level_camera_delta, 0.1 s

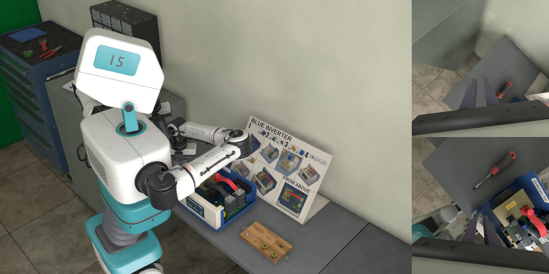R -140 1162 1356, 0 100 0, 100 0 -5, 18. L -227 1108 1616, 17 95 27, 98 -20 7, 20. Base. Camera 1285, -2 58 82, 100 4 0

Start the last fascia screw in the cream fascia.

R507481495504487496503 L522505464496501504500 B500500500
